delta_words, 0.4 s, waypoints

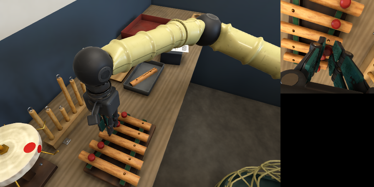R -104 472 304, 0 100 -1, -91 1 40, 18. Base. Camera 592, 0 73 68, 100 0 0

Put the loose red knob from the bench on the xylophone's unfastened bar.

R left 4 down 18 near 6 ccw 8 close 18 B500500500
